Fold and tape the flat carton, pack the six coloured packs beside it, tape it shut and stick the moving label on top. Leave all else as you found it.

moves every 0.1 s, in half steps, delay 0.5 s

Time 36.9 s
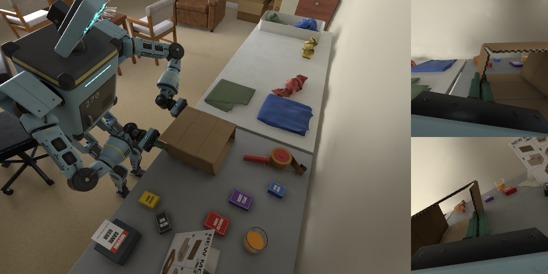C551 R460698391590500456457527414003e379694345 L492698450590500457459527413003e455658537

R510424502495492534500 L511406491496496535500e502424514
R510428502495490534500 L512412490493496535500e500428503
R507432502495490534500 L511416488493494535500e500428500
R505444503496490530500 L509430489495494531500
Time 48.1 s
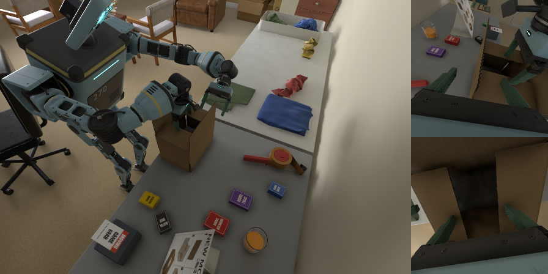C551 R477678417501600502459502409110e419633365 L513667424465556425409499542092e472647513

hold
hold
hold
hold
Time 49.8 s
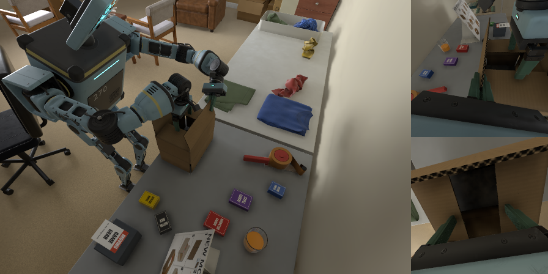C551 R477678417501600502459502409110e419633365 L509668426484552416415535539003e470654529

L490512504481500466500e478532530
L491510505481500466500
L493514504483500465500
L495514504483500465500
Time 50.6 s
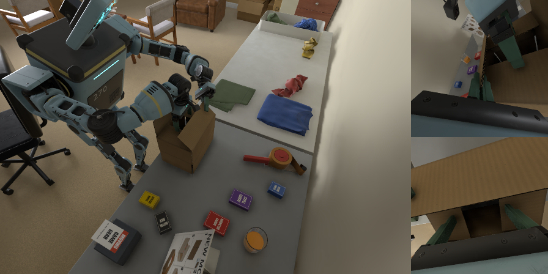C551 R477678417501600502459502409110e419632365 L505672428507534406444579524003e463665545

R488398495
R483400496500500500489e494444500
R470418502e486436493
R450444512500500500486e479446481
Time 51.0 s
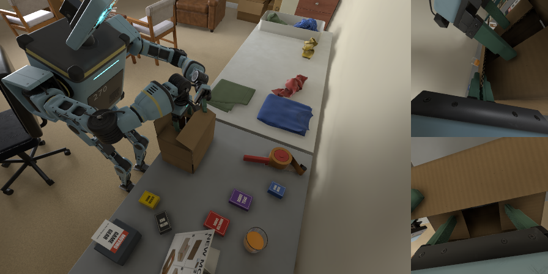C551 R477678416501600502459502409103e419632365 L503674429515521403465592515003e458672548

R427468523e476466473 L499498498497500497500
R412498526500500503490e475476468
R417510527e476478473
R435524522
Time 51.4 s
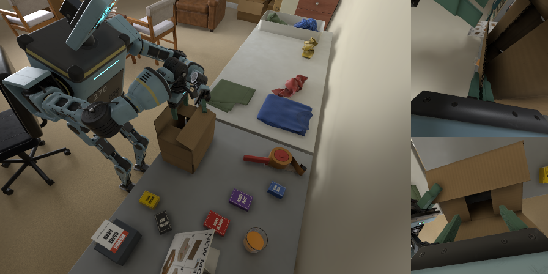C551 R475658416501600502459502409083e418622364 L503675429515520403467593514003e457674548

R469542511
R503558497 L502502499498500501500
R531544487 L502498499502502509500
R544520480 L503494497506502516500
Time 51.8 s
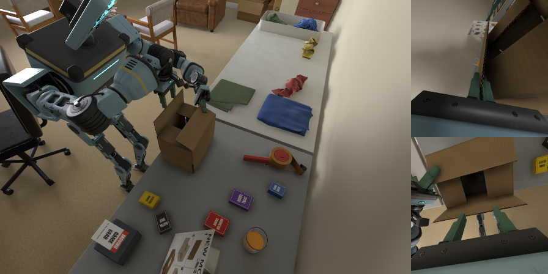C551 R460650419502600501459502409060e413613359 L503675429516519403468594514003e457674548

R548514479 L504490499510500523500
R547518478 L505488496514500528500
R547526478 L503486495513502531500
R544534478 L500484494513506534500e524468482
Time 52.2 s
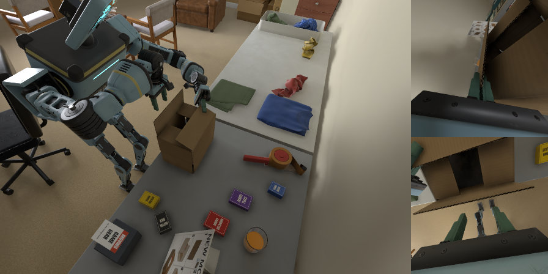C551 R453659422501600501459502409060e412616356 L503675429515519403467594514003e457674548

R538544480e507518505 L499484496512506535500
R532548485 L499486496512506532500
R519530491 L497490497507506520500
R507516496 L495496497
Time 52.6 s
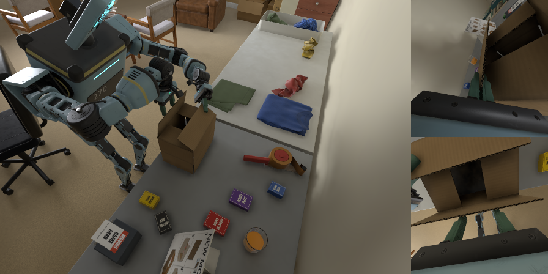C551 R462663418500600502460502409060e413619357 L505673428513529405452585520003e460668546

hold
hold
R487480506 L493498498500506503510
R469454513 L496496498501506507540
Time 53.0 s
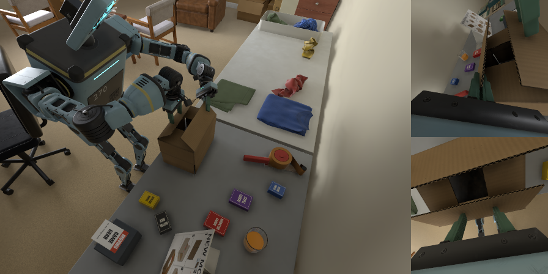C551 R470671414500600502459502409060e415623359 L507670428504541409433569528003e465661542

R456444520 L501490504505504515540
R452446521 L506484516509502519540
R458436518 L507468544506502516529
R467428510500496500504e487458498 L506456571504502510521
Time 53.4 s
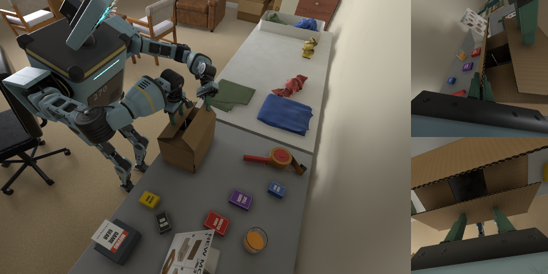C551 R470672414500600501459501409060e415624359 L507670428503542409431567529003e465660541

R480440486497486503500e488466495 L505458567
R493462456493472504508e484478487 L502464546501500502500e495478531
R507488425490458506500e475476477 L501476520
R517498406487448506500e473478475 L502476506
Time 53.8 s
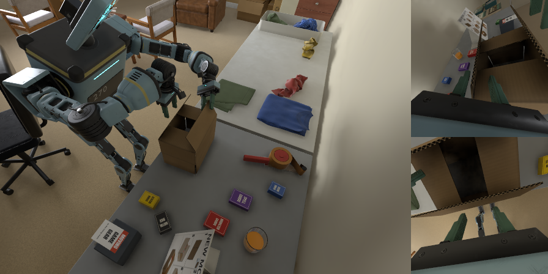C551 R462661417501600502459502409060e413618357 L507668429497545411426559532049e466658540

R518510405485444507500e479484479 L500494500
R517504416485442507500e478482484 L502486499e502494499
R515500426484440506500e481474490 L500488500e505496496
R514502430484438506500e482484489 L500494500
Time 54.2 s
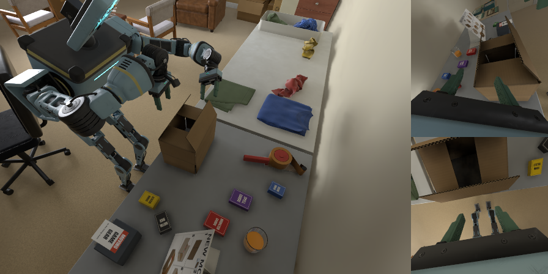C551 R457649414500600499469499405068e410612356 L508660442494547412423554534070e465654548

R515498434484440506500e487490491 L500490500
R515500434485440507500 L500492500
R514500437484440506500 L500490500
R516502436484438506500 L500490500
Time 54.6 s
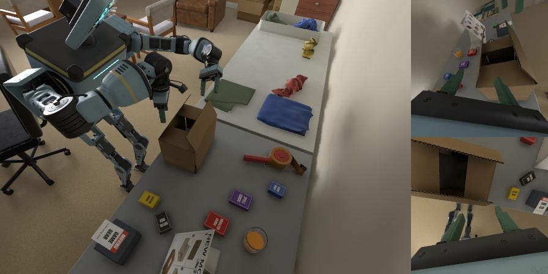C551 R461649395497599489510489401068e405607351 L508655442495547412423555534070e465651549

R514502437482440507500 L500492500
R514500437482440507500 L500492500
R516498436485440507500e476498478 L500492500
R516498436485440507500 L500492500
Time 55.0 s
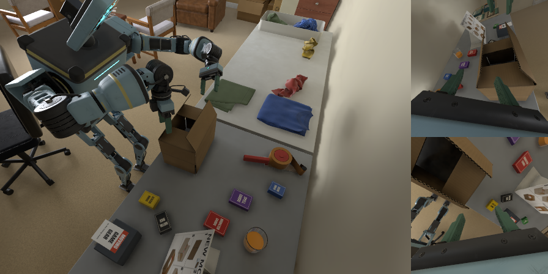C551 R465650380499597477553481417068e402605348 L508654443494547412423554534070e466651548

R517498437484440506500 L500494500
R516506439484438506500 L500498500
R517498440484438506500 L500490500
R517502440485440507500 L500490500
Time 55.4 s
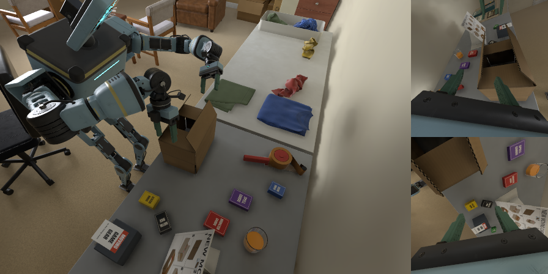C551 R468650367507594467585477452068e398607344 L508652443494547412423554534070e466650548

R517518446485442507500 L500490500
R515536450484442506500 L500490500
R513560457484442506500 L500488500
R511580464485442507500 L500486500
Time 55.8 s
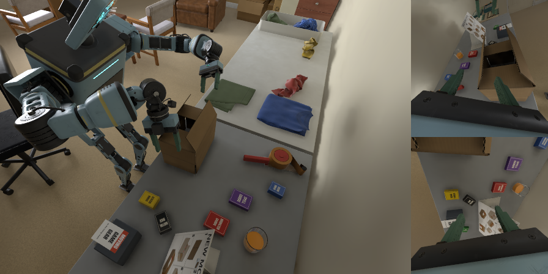C551 R472650353518591463598479497068e392608339 L508651443494547412423554534070e466649548

R511592470485444507500 L500486500
R511588472487448506500 L501486502
R507556483491466502500
R502518496 L500498500
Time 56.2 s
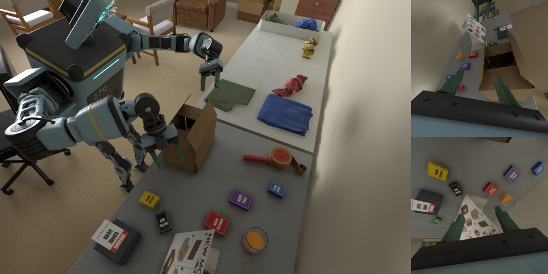C551 R475654341530589464590487542068e387612333 L508648443494547412423554534070e466648548

L500500500
hold
B500500501
B504498507
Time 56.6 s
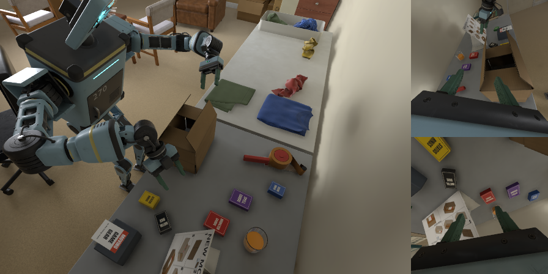C551 R478672334539587470565497576068e382622328 L508645443494547412423554534070e467647547

B510496519
B517493534
B523491547
B528489558
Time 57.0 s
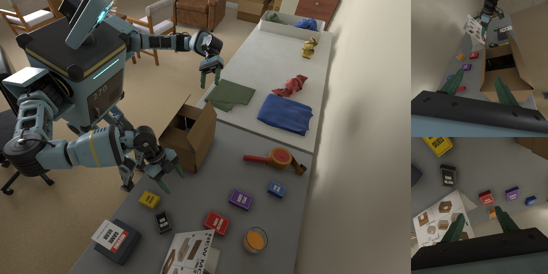C551 R478675334541587471561498579068e381623328 L508645443494547412423554534070e467647547

B533488566
R502500499 B536487571
B537486574
B536486573
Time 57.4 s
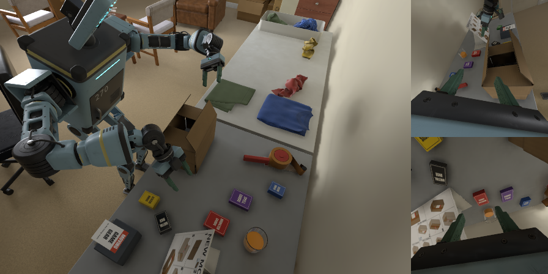C551 R488674338542587473557498582068e392623327 L512645448499547412421555529070e465647550

B535487570
B531489563
B527490555
B522492544
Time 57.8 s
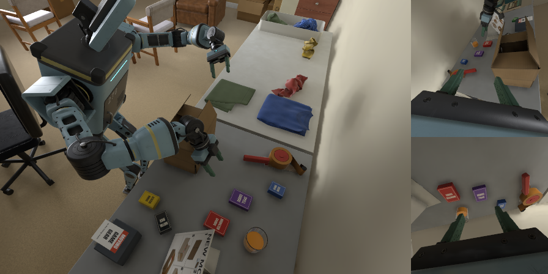C551 R521674356546587482540498592068e429623327 L524645470516547413417554514070e458647561

B515494531
B508496518
hold
hold
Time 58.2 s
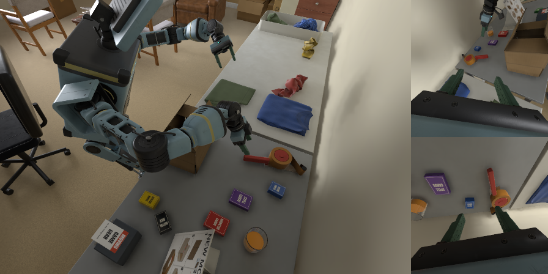C551 R554675384549587492520498598068e469623336 L532645495534547419416554496070e448647570

hold
hold
hold
hold
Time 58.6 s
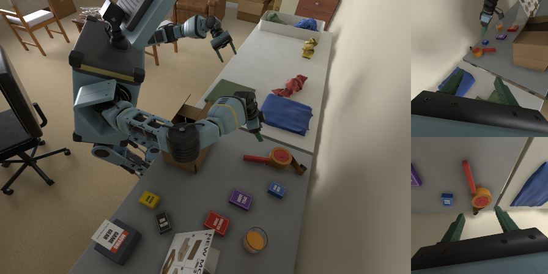C551 R567675399550587497510498600068e488623343 L534645508542547422417554487070e443647574

hold
R500532497
R500566494498502501500
R501582492497502500500
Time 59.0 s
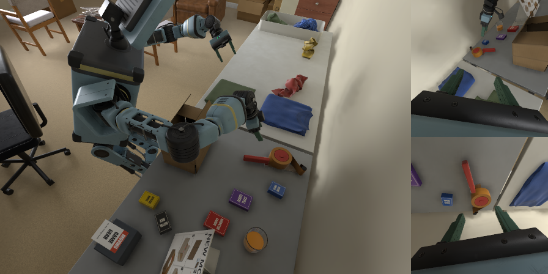C551 R566675399550587497510498600068e487623343 L533645508542547422417554487070e443647574

R502578493
R501578492497502500500
R501572492e504524507
R499544496
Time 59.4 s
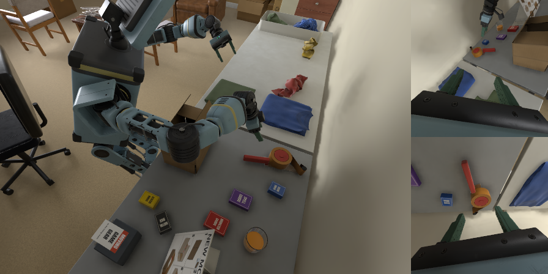C551 R567677399550587497509498600068e488624343 L533645508542547422417554487070e443647574

hold
R499502498
hold
hold
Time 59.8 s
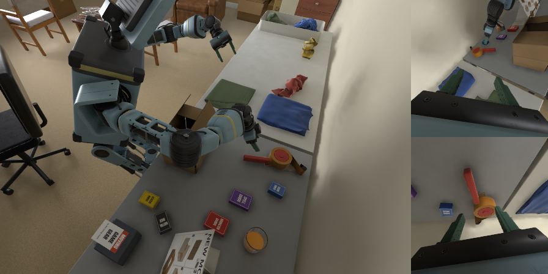C551 R567694397550587495511500599068e489632344 L534645508542547422417554487070e443647574

hold
hold
hold
R502500499
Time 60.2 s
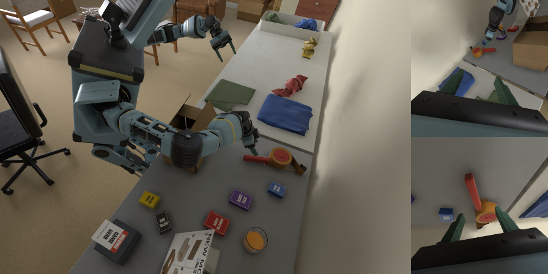C551 R567700397550587494511500599068e489633344 L534645508542547422417554487070e443647574

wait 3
R519528491500502500494
R538556486500502500488
R542566485500502500500
R541558489500502500496
R535552491
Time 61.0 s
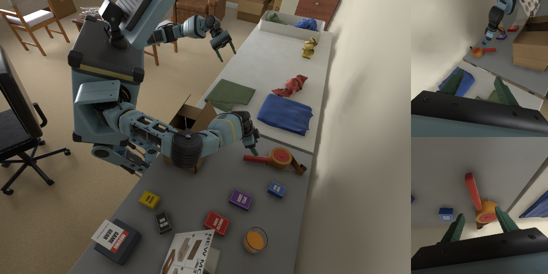C551 R567700397550587494511500599068e489633344 L534645508542547422417554487070e443647574

R529546494499500498496
R526544496
R524542498
R514526498
